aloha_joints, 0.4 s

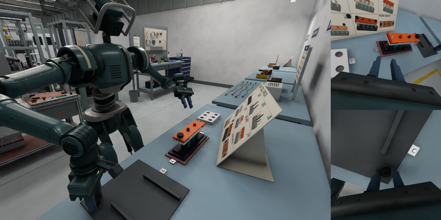R joints 55 80 -72 97 -98 74 -11, 393 -465 12, 0 0 -100, 47 -88 0, 29. L joints 22 48 -30 126 54 -57 -163, 460 126 123, 55 -59 -59, -61 -77 19, 28. Torso joints 424. Base. Camera 714 -645 428, -42 82 -38, 89 46 1
[0.390, 0.839, -0.529, 2.203, 0.950, -0.995, -2.847, 0.25, 0.956, 1.397, -1.265, 1.693, -1.713, 1.285, -0.185, 0.27, 0.424, 0.000, 0.000, 0.000]

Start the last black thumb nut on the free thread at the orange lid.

[0.389, 0.840, -0.529, 2.203, 0.950, -0.994, -2.847, 0.25, 0.960, 1.402, -1.261, 1.700, -1.709, 1.293, -0.184, 0.13, 0.424, 0.000, 0.000, 0.000]
